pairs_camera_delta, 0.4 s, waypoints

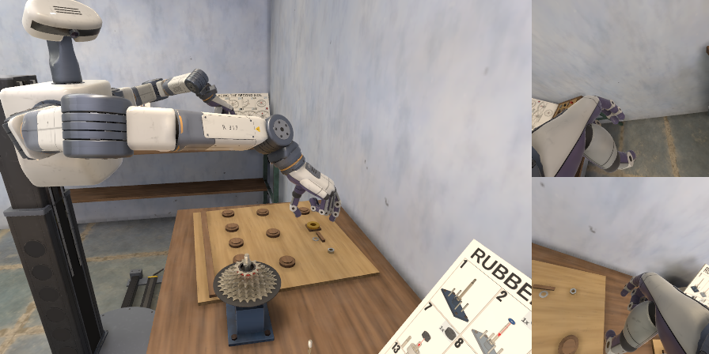R 115 90 739, -1 90 43, 98 9 -17, 43, tips 15 8 120, 15 87 122, 6 43 75, -10 40 66, -22 39 59. L -171 -207 1329, 1 93 36, -81 22 -54, 55, tips 15 -12 124, 24 -82 125, 7 -82 125, -10 -40 66, -21 -39 59. Base. Camera 526, 0 -93 -36

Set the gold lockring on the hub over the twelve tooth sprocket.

R: position x=+15 y=+8 z=+101 rotation rx=+3.3 ry=-8.7 rz=-3.9 grip=-14 thumb thumb_x=+1 thumb_y=+10 thumb_z=-13 index index_x=+1 index_y=-10 index_z=-15 middle middle_x=+0 middle_y=+0 middle_z=+0 ring ring_x=+0 ring_y=+0 ring_z=+0 little little_x=+0 little_y=+0 little_z=+0 | L: position x=+0 y=+0 z=+0 grip=+1 thumb thumb_x=+0 thumb_y=+0 thumb_z=+0 index index_x=+0 index_y=+0 index_z=+0 middle middle_x=+0 middle_y=+0 middle_z=+0 ring ring_x=+0 ring_y=+0 ring_z=+0 little little_x=+0 little_y=-1 little_z=+0 | base forward=+0 left=+0 turn_left=+0.0
